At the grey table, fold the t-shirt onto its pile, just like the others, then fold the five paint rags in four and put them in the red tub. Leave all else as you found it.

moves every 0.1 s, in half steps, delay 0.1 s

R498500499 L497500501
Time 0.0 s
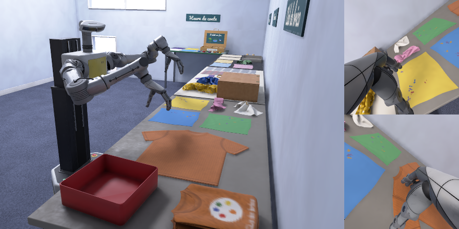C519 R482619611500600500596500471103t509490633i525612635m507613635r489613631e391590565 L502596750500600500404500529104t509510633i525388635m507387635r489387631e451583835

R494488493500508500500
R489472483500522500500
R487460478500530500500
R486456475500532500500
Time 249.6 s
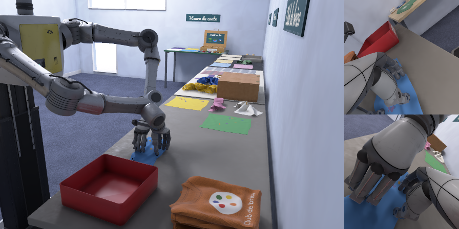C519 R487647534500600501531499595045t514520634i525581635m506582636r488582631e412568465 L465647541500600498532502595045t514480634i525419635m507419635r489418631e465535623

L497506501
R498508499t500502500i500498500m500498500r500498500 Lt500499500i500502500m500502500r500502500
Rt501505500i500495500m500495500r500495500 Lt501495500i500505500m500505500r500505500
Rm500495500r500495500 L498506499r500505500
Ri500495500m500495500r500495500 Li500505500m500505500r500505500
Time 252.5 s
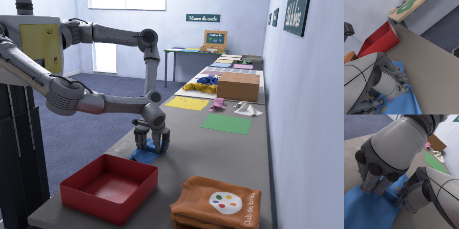C519 R487647535500600501532499595000t516538635i524554636m505553636r489551632e412568466 L465647541500600499532501595000t516462635i526447635m505446635r489448632e466535623

R497510501t504535485 Lt505464484
Rt504535485 L496508499t505464484m500511495
R497510501t504535485 Lt505464484
Rt504535485 L496508499t505464484
R497510503t504535485 L496508499t505464484
Rt504535485 L496508499t505464484
Rt504535485 L496508499t505464484
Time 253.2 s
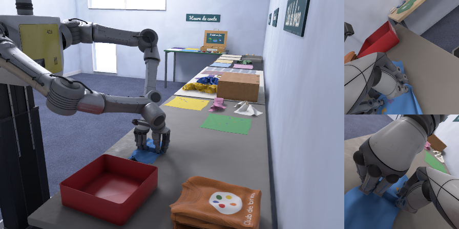C519 R487647535500600501532499595000t516538635i524555636m505553636r489551632e412568466 L465647541500600499532501595000t516463635i526447635m506447636r489448632e466535622

R497510501t504535484 Lt505464484
Rt504535484 L496508499t505464484
Rt504535484 Lt505464484
Rt504535484 Lt505464484
Rt504535484 Lt505464484
Rt504535484 Lt505464484
Rt504535484 Lt505464484
Rt504535484 Lt505464484
Rt504535484 Lt505464484
Rt504535484 Lt505464484
Rt504535484 Lt505464484
Rt504535484 Lt505464484
R497508501t504535484 Lt505464484
R497504501t504535484 L496504499t505464484
R497500501t504534484 L496498499t505464484
R498496499t504534484 L498496499t505464484
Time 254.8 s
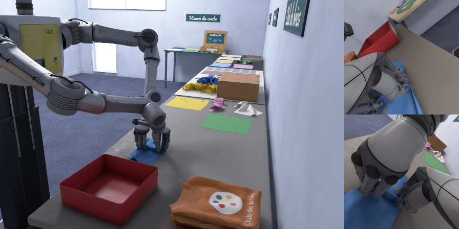C519 R487647535500600501532499595000t516538635i525555636m505553636r489551632e412568466 L465647540500600499532501595000t516462635i526447635m506446636r489448632e466534622

R496492499t504534484 L496492500t505464484
R496490500t504534485 L496490500t505464484
R496488500t504534485e505486498 L496488499t505464484
R498488499t504534484 L498490499t505464484
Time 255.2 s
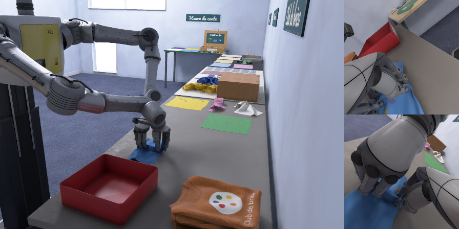C519 R487645535500600501532499595000t516538635i525555636m505553636r489551632e412567465 L465645540500600499532501595000t516462635i526447635m506446636r489449632e466533623

R498488499t504534484i495480490 L498490499t505464484
R498482499t504534484 L498482499t505464484
R496474499t504534485i495480491 L498474499t505464484
R496470499t504534484i494481491 L496470499t505464484
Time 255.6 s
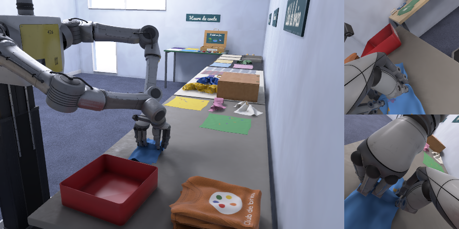C519 R487641535500600501531499595000t517538635i526554636m505553636r489551632e413564463 L465641540500600498532502595000t516462635i526447635m506446636r489449632e466528623

R498470499t504534485 L496470499t505464484
R498470499t504535485 L496472500t505464484
R498470499t504534484 L497472501t505464484
R498470499t504534484 L497470501t505464484
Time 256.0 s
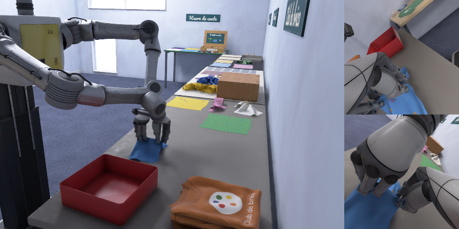C519 R487635535500600501532499595000t517539635i525554636m505553636r489551632e413561461 L465635540500600498532502595000t516462635i526447635m506446636r489449632e466524623

R498470499t504534484 L498470499t505464484
R496470499t504534484 L496472499t505464484
R498470499t504534484 L496470499t505464484
R498470499t504534484e506476496 L498470499t505464484
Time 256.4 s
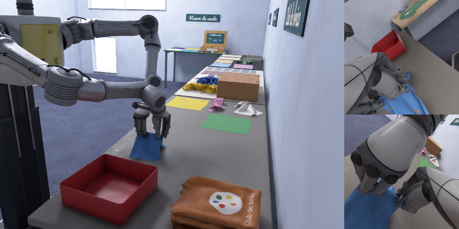C519 R487627535500600501532499595000t517539635i525554636m505553636r489551632e413557459 L465627540500600498532502595000t516462635i526447635m506446636r489449632e465516624

R498470499t504534484 L498470499t505464484
R498470499t504534484 L496472500t505464484
R498470499t504534484 L496470499t505464484
R496470499t504534484 L496470499t505464484
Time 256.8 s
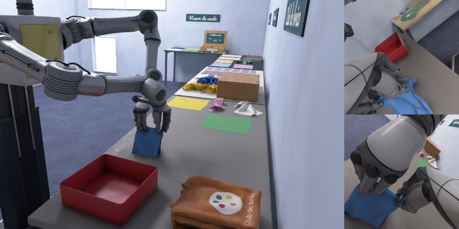C519 R487621535500600501532499595000t517539635i525554636m505553636r489551632e414552457 L465621540500600498532502595000t516462635i526447635m506446636r489449632e465510624

R496470499t504534484 L496470499t505464484
R498470499t504534484 L497472501t505464484
R498470499t504534484 L498470499t505464484
R498468495t504534484 L496468494t505464484
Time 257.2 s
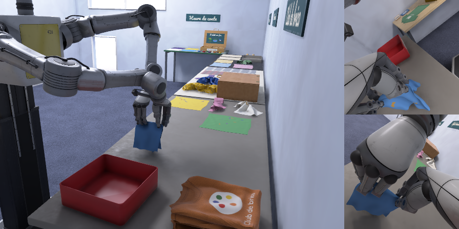C519 R487614535500600501532499595000t517539635i525554636m505553636r489551632e414549456 L465614540500600498532502595000t516462635i526447635m506446636r489449632e463503624

R495466490t504534484 L495466490t505464484
R494464487t504534484 L494464487t505464484
R495464485t504534484 L494464487t505464484
R496464488t504534484e501472492 L494464487t505464484
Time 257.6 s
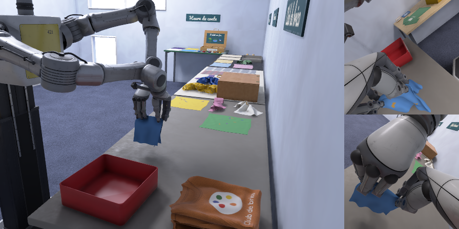C519 R487607533500600501532499595000t517539635i525555636m505553636r489551632e414546453 L464607538500600498532502595000t516462635i526447635m506446636r489449632e462498623

R496464488t504534484 L494464487t505464484
R496462488t504534484 L496464488t505464484
R494464487t504534484 L496466488t505464484
R496464488t504534484 L494464487t505464484
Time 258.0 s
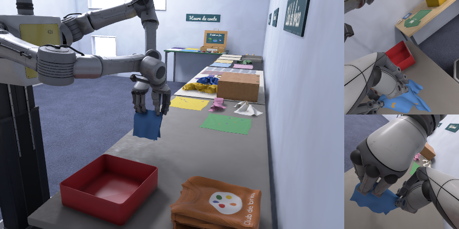C519 R486598530500600502532499595000t517539635i525554636m505553636r489551632e413539450 L464598535500600499532501595000t516462635i526447635m506446636r489449632e460489621

R496466488t504534484 L493466489t505464484
R497478492t504534484 L496480494t505464484
Rt504534484 Lt505464484
Rt504534484 Lt505464484
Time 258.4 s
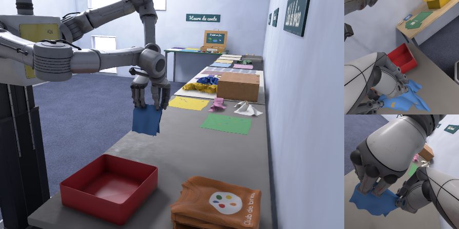C519 R486593528500600502532499595000t517539635i525555636m505553636r489551632e413537448 L464593534500600499532501595000t516462635i526447635m506446636r489449632e458485619

Rt504534484 Lt505464484
Rt504534484 Lt505464484
Rt504534484 Lt505464484
Rt504534484 Lt505464484
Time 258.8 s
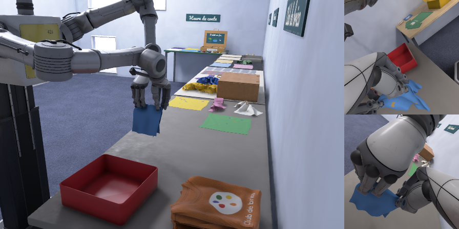C519 R486593529500600501532499595000t517539635i525555636m505553636r489551632e413537448 L464593534500600499532501595000t516462635i526447635m506446636r489449632e458485619

Rt504534484 L496500499t505464484
Rt504534484 Lt505464484
Rt504534484 Lt505464484
Rt504534484 Lt505464484
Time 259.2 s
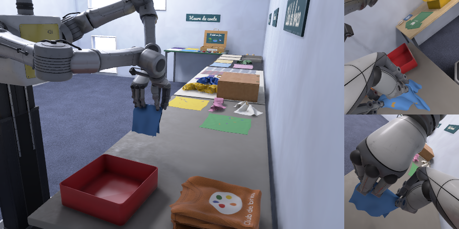C519 R486593529500600501532499595000t517539635i525555636m505553636r489551632e413537448 L464593534500600499532501595000t516462635i526447635m506446636r489449632e458485619

Rt504534484 Lt505464484
Rt504534484 Lt505464484
Rt504534484 Lt505464484
Rt504534484 Lt505464484
Rt504534484 Lt505464484
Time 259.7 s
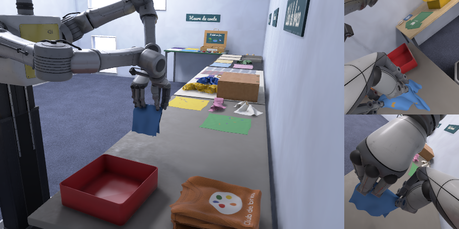C519 R486593529500600501532499595000t517539635i525555636m505553636r489551632e413537448 L464593534500600499532501595000t516462635i526447635m506446636r489449632e458485619

Rt504534484 Lt505464484
Rt504534484 Lt505464484
Rt504534484 Lt505464484
R495502492t504534484 L495502492t505464484
R486508465t504534484 L486508465t505464484
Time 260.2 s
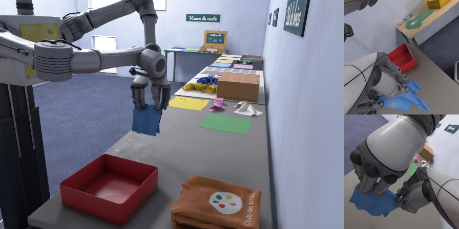C519 R486594528500600501532499595000t517539635i525554636m505553636r489551632e412537448 L464593533500600499532502595000t516462635i526447635m506446636r489449632e458485619

R477514438t504534484 L476514440t505464484
R473516425t504534484e464502454 L470516427t505464484
R471516425t504534484e465500457 L471516425500500500500t505464484
R472514427t504534484e462502458 L472516427t505464484
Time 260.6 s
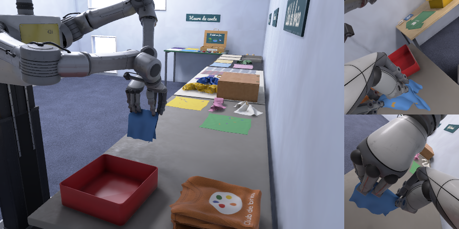C519 R481596514500600502532498595000t517539635i525555636m505553636r489551632e405538438 L459596519499600499532501595000t516462635i526447635m506446636r489449632e460489607

R473516430t504534484e460504459 L473516430t505464484
R475516431t504534484 L473516430t505464484
R475518435t504534484 L474518434t505464484
R479526447500500500500t504534484 L477526447t505464484
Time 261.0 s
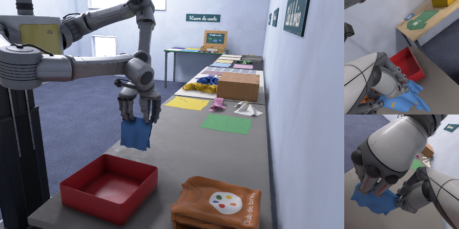C519 R477599500500600502532498595000t517539635i525555636m505553636r489551632e398539431 L454599506499600499532501595000t516462635i526447635m506446636r489449632e460492596

R483532459t504534484 L481532459t505464484
R487536465t504534484 L486536465t505464484
R487536465t504534484 L487536467t505464484
R487536467t504534484 L485536466t505464484
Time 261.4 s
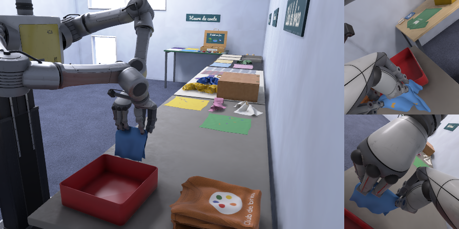C519 R473606491500600502532498595000t517539635i525555636m505553636r489551632e392542426 L451606496499600499532501595000t516462635i526447635m506446636r489449632e460498586

R485532466t504534484 L485532466t505464484
R488520470t504534484 L485524471t505464484
R490512475t504534484e495498496 L488514476t505464484
R491508479t504534484 L489510479t505464484
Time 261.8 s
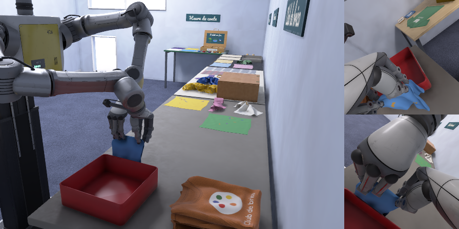C519 R471612483500600502532498595000t517539635i525555636m505553636r489551632e387545423 L448612488499600499532501595000t516462635i526447635m506446636r489449632e459505578

R491508479t504534484 L491510479t505464484
R490510477t504534484 L491510479t505464484
R491510477t504534484 L490510477t505464484
R491510479t504534484 L490510477t505464484
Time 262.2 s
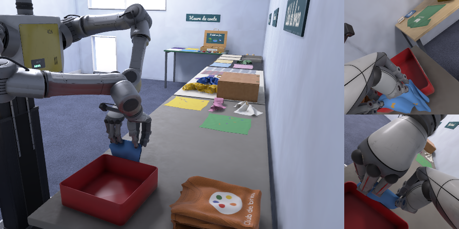C519 R469614478500600502532498595000t517539635i525555636m505553636r489551632e385545422 L447613484499600499532501595000t516462635i526447635m506446636r489449632e458507575

R491510479t504534484 L489512479t505464484
R491514479t504534484 L491516479t505464484
R491520479t504534484 L490520481t505464484
R491524479t504534484 L492522482t505464484
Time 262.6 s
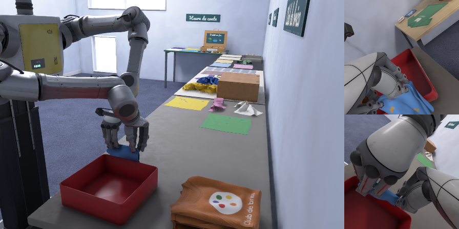C519 R467617473500600502532498595000t517539635i525555636m505553636r489551632e381547420 L445617478499600499532501595000t516462635i526447635m506446636r489449632e456511568

R493522480t504534484 L490522481t505464484
R492522482t504534484 L491524479t505464484
R490522481t504534484 L490524481t505464484
R491522479t504534484 L490522481t505464484
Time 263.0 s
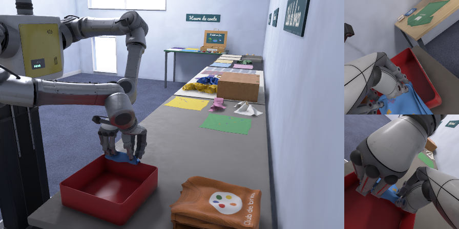C519 R466622468500600502532498595000t517539635i525555636m505553636r489551632e379549420 L443622473499600499532501595000t516462635i526447635m506446636r489449632e454516564

R492522482t504534484 L492522482t505464484
R494522487t504534484e503504503 L492522486t505464484
R495522490t504534484 L493522491t505464484
R495520492t504534484 L495522492t505464484
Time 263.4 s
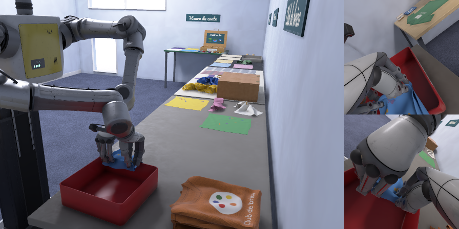C519 R464626464500600502532498595000t517539635i525555636m505553636r489551632e378550419 L442626469499600499532501595000t516462635i526447635m506446636r489449632e452520560

R495522492t504534484 L493524491t505464484
R495522490t504534484 L493522491t505464484
R495522490t504534484 L495522492t505464484
R495522490t504534484 L495522492t505464484
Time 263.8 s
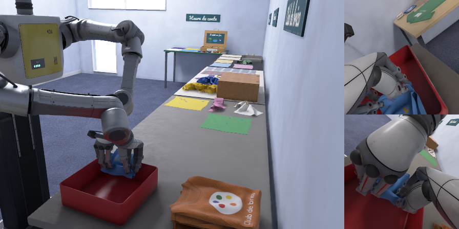C519 R464631462500600502532498595000t517539635i525555636m505553636r489551632e378553420 L441631467499600499532501595000t516462635i526447635m506446636r489449632e451525557

R493520489t504534484 L493520489t505464484
R492518486t504534484 L492518486t505464484
R492516482t504534484 L491518484t505464484
R492516482t504534484 L492516482t505464484
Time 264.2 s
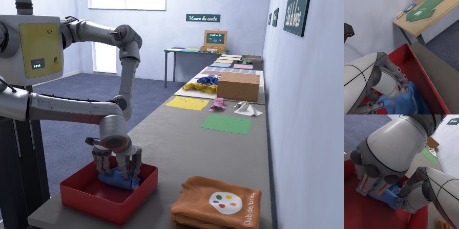C519 R462635458500600502532498595000t517539635i525555636m505553636r489551632e376555420 L440635463499600499532501595000t516462635i526447635m506446636r489449632e448529554

R492516482t504534484 L490516481t505464484
R492516482t504534484 L492516482t505464484
R492516482t504534484 L492516482t505464484
R492516482t504534484 L491516484t505464484
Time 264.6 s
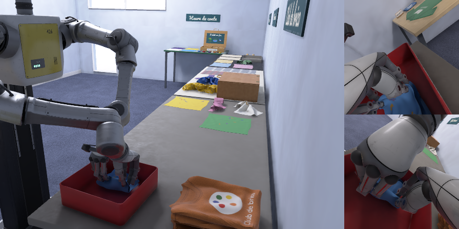C519 R461639454500600502532498595000t517539635i525555636m505553636r489551632e375557420 L439638459499600499532501595000t516462635i526447635m506446636r489449632e444533550

R492516482t504534484 L491516484t505464484
R492512482t504534484 L490512481t505464484e481524482
R492508482t504534484 L490508481t505464484
R492508482t504534484e500496500 L491508484t505464484
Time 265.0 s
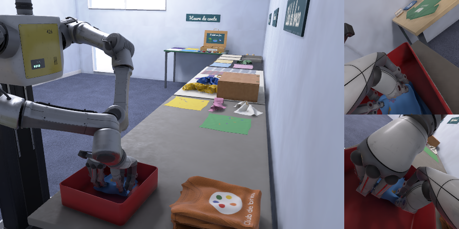C519 R460641450500600502532498595000t517539635i525555636m505553636r489551632e374558420 L437641455499600499532501595000t516462635i526447635m506446636r489449632e441536547

R492508482t504534484 L491508484t505464484
R492508482t504534484 L492510482t505464484e478522485
R492508482t504534484 L492510482t505464484e479526488
R492508482t504534484 L491508484t505464484e480524486
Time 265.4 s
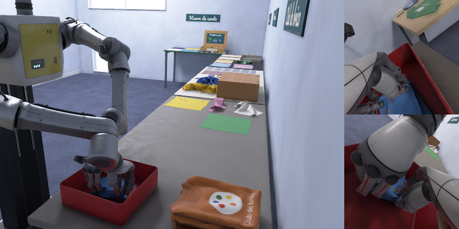C519 R458643445500600502532498595000t517539635i525554636m505553636r489551632e373558419 L435643450499600499532501595000t516462635i526447635m506446636r489449632e436542543

R493508485t504534484 L492506486t505464484
Rt504534484 L494504493t505464484
R498502499t504534484 Lt505464484
Rt504534484 Lt505464484
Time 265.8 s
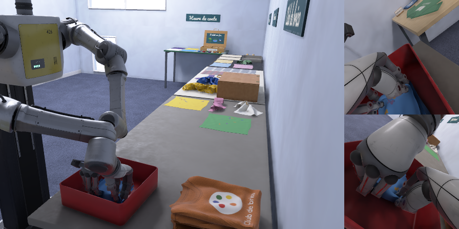C519 R457644442500600502532498595000t517539635i525555636m505553636r489551632e373559419 L435644448499600499532501595000t516462635i526447635m506446636r489449632e434544541

Rt504534484 Lt505464484
Rt504534484 Lt505464484
Rt504533486i495481491m500489494r500501500 Lt504465485i494518492r500499500
R497498501t502521491i498491495m501497496r500507500 L497500501t502477491i497507496m500503496r499494500
Rt500503498i499507500m501510499r500518502 L497498501t500496497i500490501m501490498r499483502
